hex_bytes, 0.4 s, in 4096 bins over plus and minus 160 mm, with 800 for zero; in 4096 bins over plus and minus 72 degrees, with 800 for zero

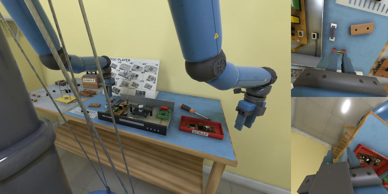R 439 364 481, 0 100 0, -95 0 -32, 46. L -250 380 831, 0 100 0, -94 0 35, 18. Base. Camera 436, 0 43 90, 100 -1 0

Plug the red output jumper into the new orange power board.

8008008008008008008187FE7F8821800800800661800800800
